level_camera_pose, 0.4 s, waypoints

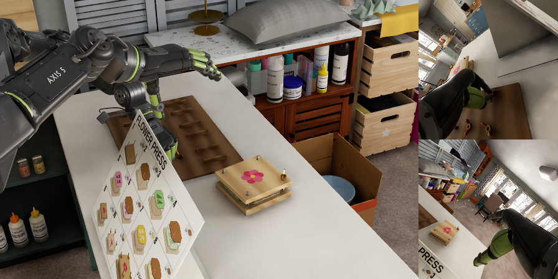R -62 453 865, 34 91 26, 72 -42 55, 96, tips 15 -12 123, 21 106 124, 4 107 125, -13 107 122, -28 105 102. L -159 839 1163, 8 99 -7, -67 11 73, 0, tips 15 -42 124, 16 -55 125, 7 -44 65, -9 -40 58, -21 -41 52. Base. Camera 870, -2 54 84, 100 4 0
R485613466534591526572458555096t500500500i500500500m500500500r500500500l500500500 L460710541508599493433511573000t500500500i500500500m500500500r500500500l500500500 B500500500

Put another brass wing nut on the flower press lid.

Rt499500500l499500500 L466696541508599493429511570000t502487495i503512495m500499498r499499499l500499499
